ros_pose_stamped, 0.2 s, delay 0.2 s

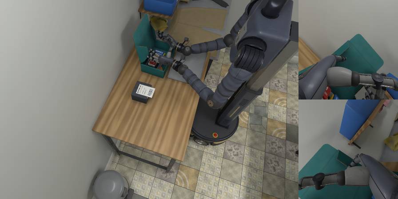R 610 -40 177, 85 53 9, 52 -85 6, 96, tips 102 -19 77, 16 76 125, 4 139 114, -16 134 108, -35 118 92. L 566 34 178, 63 -78 2, -77 -63 -12, 96, tips 101 19 77, 23 -118 119, 6 -125 122, -18 -145 98, -38 -123 85. Base. Camera 258 923 1217, 19 -42 -89, -92 -39 -1
right_pose: {position: {x: 0.6099, y: -0.0398, z: 0.1773}, orientation: {x: -0.644, y: -0.205, z: -0.714, w: 0.183}}
right_gripper: {position: 0.0960}
right_thumb: {thumb_x: 0.1016, thumb_y: -0.0187, thumb_z: 0.0768}
right_index: {index_x: 0.0159, index_y: 0.0758, index_z: 0.1247}
right_middle: {middle_x: 0.0038, middle_y: 0.1394, middle_z: 0.1141}
right_ring: {ring_x: -0.0157, ring_y: 0.1338, ring_z: 0.1080}
right_little: {little_x: -0.0345, little_y: 0.1179, little_z: 0.0916}
left_pose: {position: {x: 0.5659, y: 0.0338, z: 0.1781}, orientation: {x: 0.612, y: -0.337, z: 0.663, w: 0.269}}
left_gripper: {position: 0.0960}
left_thumb: {thumb_x: 0.1013, thumb_y: 0.0192, thumb_z: 0.0768}
left_index: {index_x: 0.0227, index_y: -0.1179, index_z: 0.1186}
left_middle: {middle_x: 0.0065, middle_y: -0.1249, middle_z: 0.1218}
left_ring: {ring_x: -0.0177, ring_y: -0.1451, ring_z: 0.0976}
left_little: {little_x: -0.0381, little_y: -0.1231, little_z: 0.0852}
base: {forward: 0.0000, left: 0.0000, turn_left: 0.000}

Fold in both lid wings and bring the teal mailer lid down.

right_pose: {position: {x: 0.6105, y: -0.0399, z: 0.1771}, orientation: {x: -0.644, y: -0.205, z: -0.714, w: 0.183}}
right_gripper: {position: 0.0954}
right_thumb: {thumb_x: 0.1016, thumb_y: -0.0189, thumb_z: 0.0767}
right_index: {index_x: 0.0159, index_y: 0.0771, index_z: 0.1248}
right_ring: {ring_x: -0.0156, ring_y: 0.1338, ring_z: 0.1082}
right_little: {little_x: -0.0344, little_y: 0.1174, little_z: 0.0921}
left_pose: {position: {x: 0.5661, y: 0.0334, z: 0.1780}, orientation: {x: 0.612, y: -0.338, z: 0.662, w: 0.270}}
left_thumb: {thumb_x: 0.1012, thumb_y: 0.0187, thumb_z: 0.0774}
left_index: {index_x: 0.0230, index_y: -0.1216, index_z: 0.1160}
left_middle: {middle_x: 0.0045, middle_y: -0.1249, middle_z: 0.1208}
left_ring: {ring_x: -0.0193, ring_y: -0.1502, ring_z: 0.0899}
left_little: {little_x: -0.0382, little_y: -0.1232, little_z: 0.0851}
